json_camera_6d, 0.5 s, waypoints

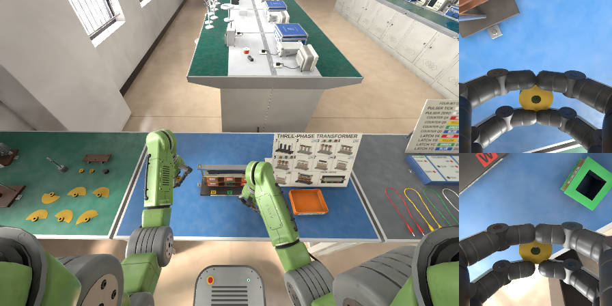R 97 221 750, 0 61 79, 83 43 -34, 0, tips 19 -6 129, 18 6 129, -18 10 130, -18 -8 131. L -225 119 772, 0 62 79, -40 72 -56, 0, tips 19 7 129, 18 -7 130, -18 -5 129, -18 7 130. Base. Head 0 52. Camera 1677, 0 -61 -79
{"right": {"position": [0.097, 0.221, 0.750], "rotation": [0.553, -0.659, 0.510, 0.833, 0.435, -0.342], "gripper": 0.000, "thumb": [0.019, -0.006, 0.129], "index": [0.018, 0.006, 0.129], "middle": [-0.018, 0.010, 0.130], "ring": [-0.018, -0.008, 0.131]}, "left": {"position": [-0.225, 0.119, 0.772], "rotation": [0.915, 0.317, -0.250, -0.404, 0.720, -0.564], "gripper": 0.000, "thumb": [0.019, 0.007, 0.129], "index": [0.018, -0.007, 0.130], "middle": [-0.018, -0.005, 0.129], "ring": [-0.018, 0.007, 0.130]}, "base": [0.000, 0.000, 0.000], "head": [0.000, 0.909]}

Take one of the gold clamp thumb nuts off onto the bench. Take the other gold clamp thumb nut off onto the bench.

{"right": {"position": [0.087, 0.307, 0.797], "rotation": [0.765, -0.508, 0.396, 0.644, 0.602, -0.472], "gripper": 0.000, "thumb": [0.018, -0.003, 0.127], "index": [0.018, -0.001, 0.125], "middle": [-0.018, 0.002, 0.125], "ring": [-0.018, 0.002, 0.125]}, "left": {"position": [-0.239, 0.187, 0.845], "rotation": [0.838, 0.434, -0.330, -0.545, 0.661, -0.516], "gripper": 0.000, "thumb": [0.018, 0.003, 0.127], "index": [0.018, 0.002, 0.124], "middle": [-0.018, 0.004, 0.125], "ring": [-0.018, -0.002, 0.124]}, "base": [0.000, 0.000, 0.000], "head": [0.000, 0.909]}
